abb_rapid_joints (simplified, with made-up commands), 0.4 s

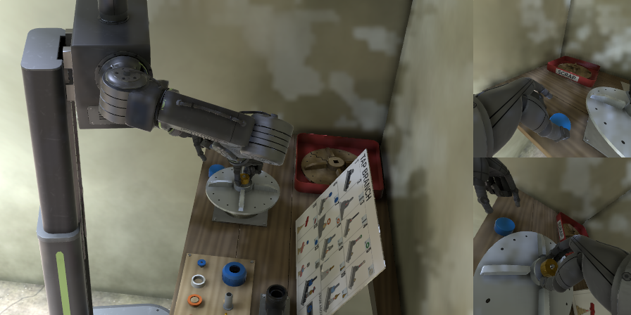R joints 82 21 -129 115 16 -46 88, 379 13 103, 0 -1 -100, 69 72 -1, 30, tips 12 16 104, 21 57 106, 6 59 105, -8 34 52, -18 33 47. L joints -43 27 -15 123 -38 -26 117, 314 176 74, 47 -57 -67, -77 -63 -1, 43, tips 13 -1 105, 13 -77 106, 5 -36 62, -9 -34 55, -18 -33 50. Torso joints 899. Base. Camera 94 -1470 1279, 14 79 -59, 99 -13 6
T_ROB_R: MoveAbsJ [82.3,21.0,-129.2,115.3,16.5,-46.2,88.2], v10, fine, tool0;
T_ROB_R: g_MoveTo 29.5;
T_ROB_R: Set_thumb [11.6,15.9,104.3];
T_ROB_R: Set_index [20.7,57.2,105.6];
T_ROB_R: Set_middle [5.8,58.9,104.7];
T_ROB_R: Set_ring [-8.2,33.7,51.5];
T_ROB_R: Set_little [-17.8,33.1,46.6];
T_ROB_L: MoveAbsJ [-42.6,27.4,-15.2,123.3,-37.6,-26.4,116.9], v10, fine, tool0;
T_ROB_L: g_MoveTo 43.0;
T_ROB_L: Set_thumb [12.6,-1.1,104.6];
T_ROB_L: Set_index [13.0,-77.0,105.8];
T_ROB_L: Set_middle [5.3,-36.2,62.3];
T_ROB_L: Set_ring [-8.6,-33.8,55.3];
T_ROB_L: Set_little [-18.2,-33.0,50.1];
Set_torso [899.0];
Set_base [0.0,0.0,0.0];

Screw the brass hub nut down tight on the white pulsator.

T_ROB_R: MoveAbsJ [97.6,7.1,-147.7,97.5,12.9,13.7,61.2], v200, fine, tool0;
T_ROB_R: g_MoveTo 26.6;
T_ROB_R: Set_thumb [12.6,19.6,104.3];
T_ROB_R: Set_index [19.6,54.5,105.3];
T_ROB_R: Set_middle [5.8,59.1,105.5];
T_ROB_R: Set_ring [-8.2,33.7,55.6];
T_ROB_R: Set_little [-17.8,33.1,49.6];
T_ROB_L: MoveAbsJ [-42.6,27.5,-15.2,123.4,-37.4,-26.6,116.8], v10, fine, tool0;
T_ROB_L: g_MoveTo 43.4;
T_ROB_L: Set_thumb [13.2,-0.8,104.7];
T_ROB_L: Set_index [12.9,-77.0,105.8];
T_ROB_L: Set_middle [5.3,-36.2,62.4];
T_ROB_L: Set_ring [-8.7,-33.8,54.5];
T_ROB_L: Set_little [-18.0,-33.1,50.2];
